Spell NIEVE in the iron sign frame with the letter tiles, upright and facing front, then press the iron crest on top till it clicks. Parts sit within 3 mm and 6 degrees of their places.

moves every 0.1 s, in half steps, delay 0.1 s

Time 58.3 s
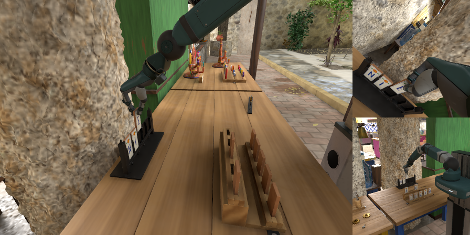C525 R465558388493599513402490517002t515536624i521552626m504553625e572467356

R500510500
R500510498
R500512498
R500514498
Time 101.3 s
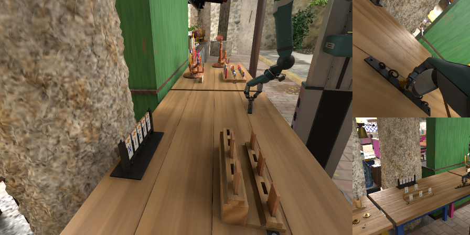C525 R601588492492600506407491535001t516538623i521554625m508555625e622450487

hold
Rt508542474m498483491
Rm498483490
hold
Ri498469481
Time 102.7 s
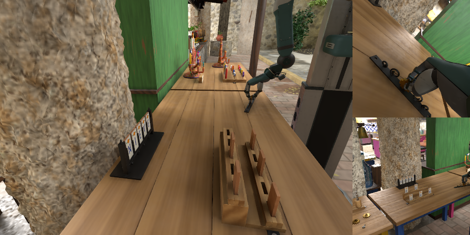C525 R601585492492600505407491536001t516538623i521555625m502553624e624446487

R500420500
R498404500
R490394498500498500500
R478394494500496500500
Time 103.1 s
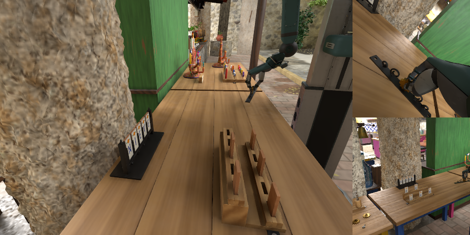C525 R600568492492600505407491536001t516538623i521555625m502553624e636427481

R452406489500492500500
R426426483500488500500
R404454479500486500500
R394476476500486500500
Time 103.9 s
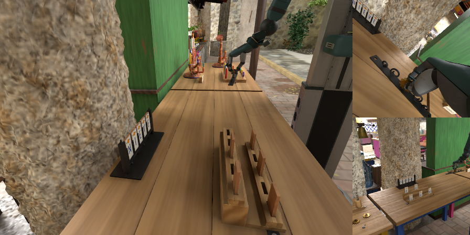C525 R566549485492600504403491521001t516538623i521555625m502553624e638421470

R390498474500492502500
R390498474500492502500
R390498474500492502500
R390500472500492502500
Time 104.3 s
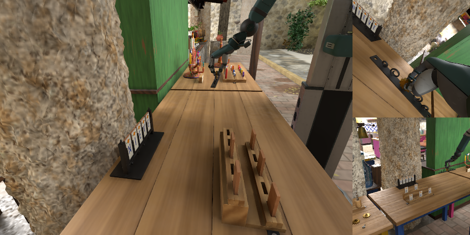C525 R543549479491600503401491514001t516538623i521555625m502553624e629431468

R390500474500494502500
R390498474500494502500
R392498476500494504500
R400498475
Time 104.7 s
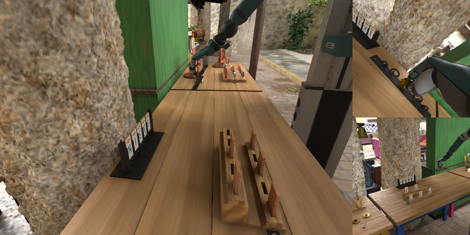C525 R520549474492600502401491509001t516538623i521555625m502553624e619444466

R414498479500496502500
R430498483
R452500489500498502500
R468498492
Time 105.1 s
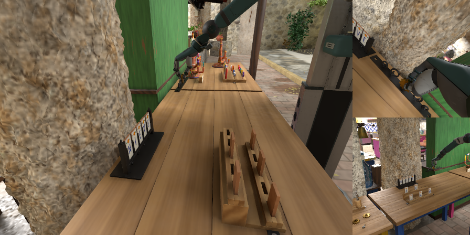C525 R503549470491600502401491507001t517538623i521555625m502553624e613458464

R484496496
hold
R500498500500500502500
hold
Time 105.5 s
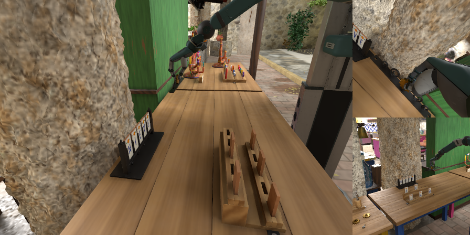C525 R500549469491600502401491506001t517538623i521555625m502553624e612460464

hold
hold
hold
hold
R502496498 B502500499
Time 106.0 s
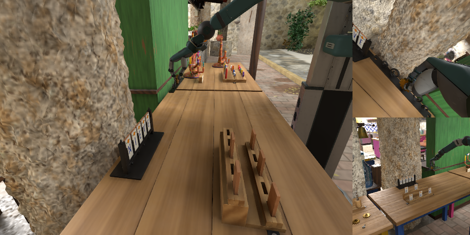C525 R500549469490599502401490506001t517538623i521555625m502553624e612460464

B510500499
B522500500
B534500501
B544500501
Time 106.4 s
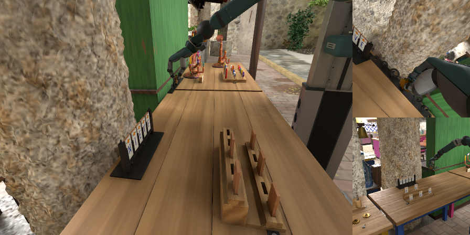C525 R497549462490599502401490506001t517538623i521555625m502553624e609460457

B552500500
B559500500
R500498500 B565500500
B568500500
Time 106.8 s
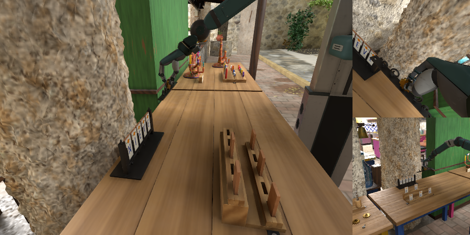C525 R487549440490599502401490506001t517538623i521555625m502553624e600460435

B569500500
B568500500
B565500500
B559500500
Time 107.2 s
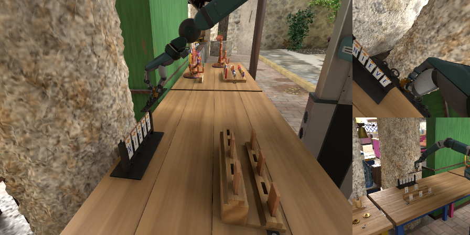C525 R476549413490599502401490506001t517538623i521555625m502553624e589460409

B552500500
B543500500
B532500500
B521500500
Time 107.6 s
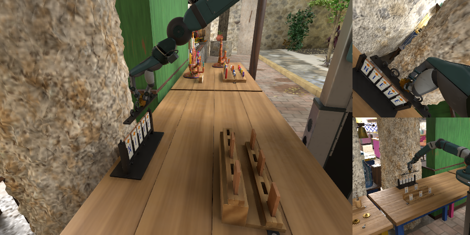C525 R469549396490599502401490506001t517538623i521555625m502553624e582460391

B510500500
hold
hold
hold
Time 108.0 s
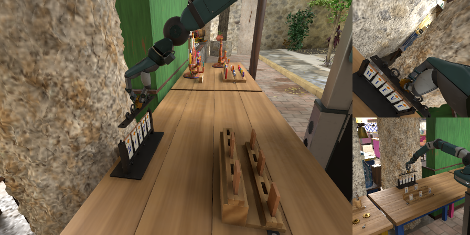C525 R468549394490599502401490506001t517538623i521555625m502553624e581460389

hold
R498500490500498500500
R494504482
R492514476500496500500
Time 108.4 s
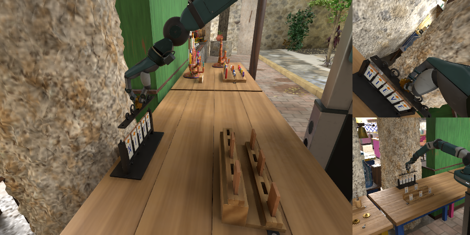C525 R467550392490600502401490506001t517538623i521555625m502553624e580461388

R492522474
R494522482
R498516492500498502500
R500506498
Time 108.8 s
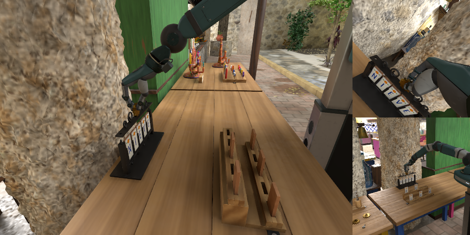C525 R466555389490599502401490504001t517538623i521555625m502553624e579466387

R502500498500500500500
hold
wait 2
R500498500
R500500496
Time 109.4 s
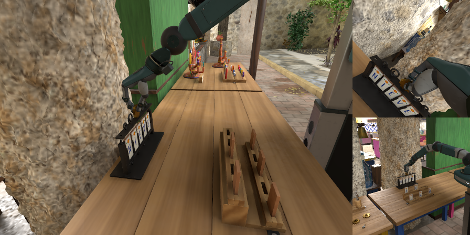C525 R466555389490599501401490504001t517538623i521555625m502553624e579466387

R500502496
R500504498
R502508500
R502508500
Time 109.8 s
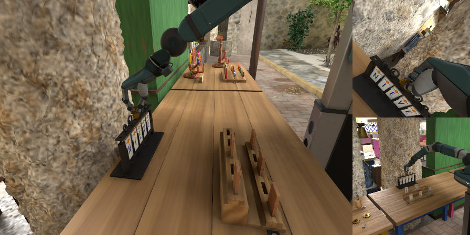C525 R466557388490599501401490504001t517538623i521555625m502553624e579467387

R502508500
R500508500
R500510500
R502510500498502500500
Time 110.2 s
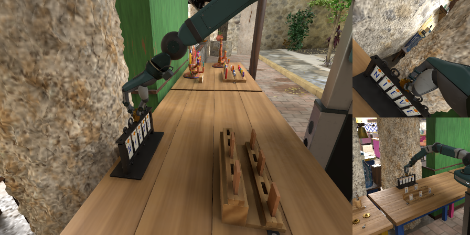C525 R466559388490599501401490504001t516538623i521555625m502553624e578469387

R502508500
R502510500
R502514500
R502520500
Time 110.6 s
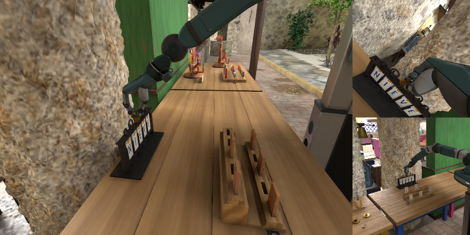C525 R466560388489599501401489505001t516538623i521555625m502553624e578470387

R502524500
R502528500
R502532500
R502538500
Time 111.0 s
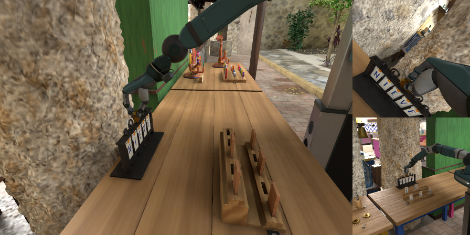C525 R465560388489599501401489505000t516538623i521554625m502553624e578471387

R502542500
R502544500
R502548500
R494504500500500500500
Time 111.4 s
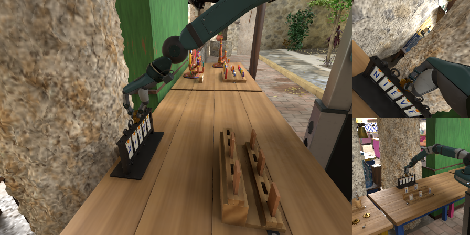C525 R465560388488599501401488505000t517538623i521554625m503552623e578472387

hold
R494504500500500500500
hold
hold
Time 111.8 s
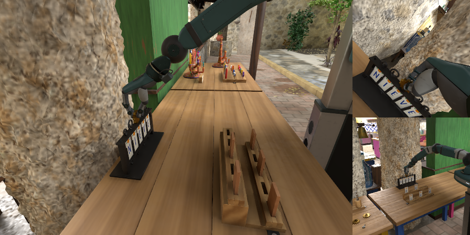C525 R465560388488599501401488505001t517537624i521553624m503551623e578471387

hold
R498502500
R498498500
R498494500
R498492500
R498490500
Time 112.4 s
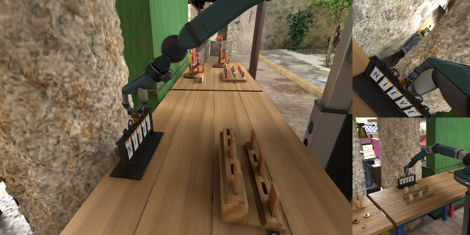C525 R465560388489599501401489505001t517537624i521553624m503552623e578470387

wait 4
R498494500t503524490i499484492m501493496
Rt500501500i500499500m500499500
Rt500498500i500502500m500502500
Rt500497499i500504500m500504500
Rt500492499i500511500m500512500
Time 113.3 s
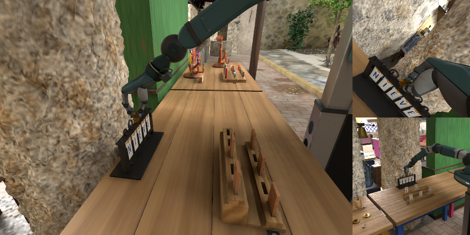C525 R465559388488599501401488505006t517533625i521555625m502553624e578470387

R500500500t499483499i500520500m500519501
Rt499485500i500516501m501518502
Rt499492500
Rt499499501m501505501
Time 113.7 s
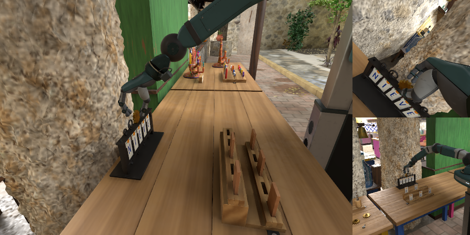C525 R464559388488599501401488505039t516518624i521573625m503572625e578470387

Ri500501500
Rm501501500
Rt500501500m501500500
R500494500
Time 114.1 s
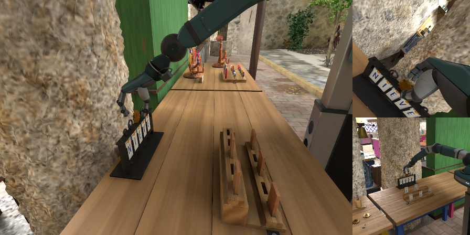C525 R464559388488599501401488505040t515519625i521574625m504574625e578470387

R500482500
R502460500
R506436500
R524428500
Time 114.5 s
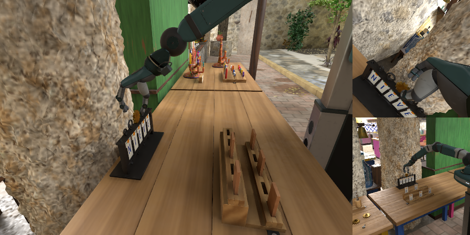C525 R465551388488599501401488505040t515519624i521574625m504574625e579464387

R554434497
R578454497
R590478497
R586496499
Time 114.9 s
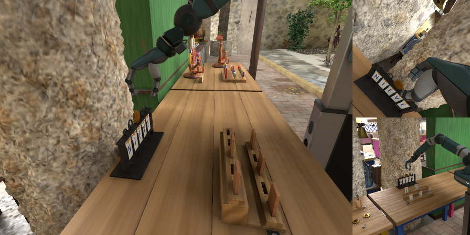C525 R479541388487599501401487505040t515519624i521574625m504574625e587443386

R572502499
R554502497
R538502497
R522502500
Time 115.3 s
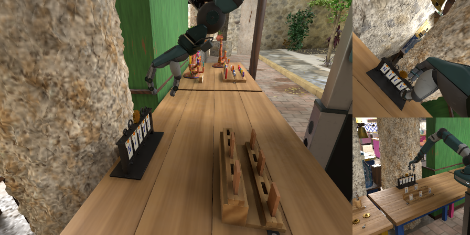C525 R491542387488599501401488505040t515519624i521574625m504574625e593435386

hold
R502502500
hold
hold
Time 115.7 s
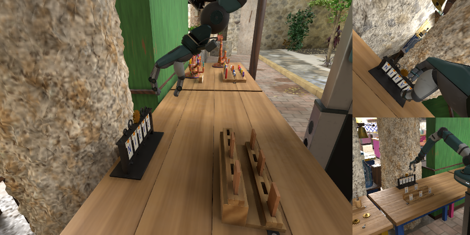C525 R492542387488599501401488505040t515519624i521574625m504574625e593434386

hold
hold
hold
hold
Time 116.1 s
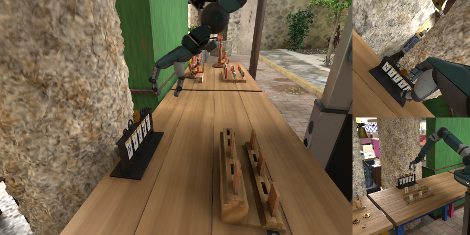C525 R492542387488599501401488505040t515519624i521574625m504574625e593434386

hold
hold
hold
hold
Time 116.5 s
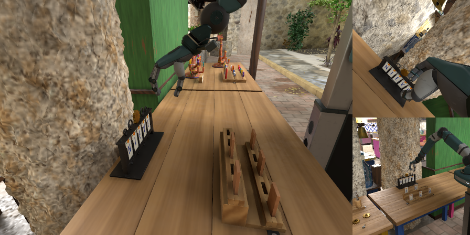C525 R492542387488599501401488505040t515519624i521574625m504574625e593434386

done
